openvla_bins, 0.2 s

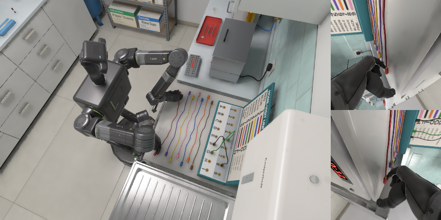R -87 253 1225, -27 94 21, 94 30 -16, 48, tips 15 4 124, 15 90 125, 7 44 74, -10 40 66, -21 40 59. L 76 -115 1387, 31 -46 83, -93 -32 17, 48, tips 15 -4 124, 15 -89 125, 6 -44 74, -10 -40 66, -22 -39 59. Base. Camera 1222, -7 -43 -90

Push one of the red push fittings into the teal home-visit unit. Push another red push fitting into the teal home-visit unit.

130 128 127 130 129 136 108 128 133 126 128 124 128 128 128 128 128 128 128 128 128 128 130 128 127 129 123 124 107 128 122 126 128 132 128 128 128 128 128 128 128 128 128 128 128 128 128
